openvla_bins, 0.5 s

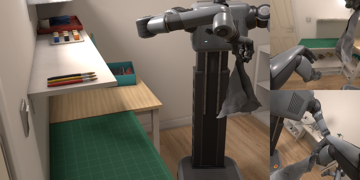R 459 -134 1313, 22 85 49, 83 -42 36, 0, tips 13 45 120, 24 53 123, 6 56 124, -13 51 121. L 624 101 1243, -35 55 76, 87 -10 47, 40, tips 17 -18 123, 26 -75 125, 6 -75 125, -15 -76 121. Base. Camera 1581, -6 -92 -38

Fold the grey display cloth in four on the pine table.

128 128 128 128 128 128 0 128 128 128 128 128 128 128 128 128 128 128 128 128 128 128 128 128 128 107 128 128 128 128 128 128 128 128 128 128 128 128 10 128 128
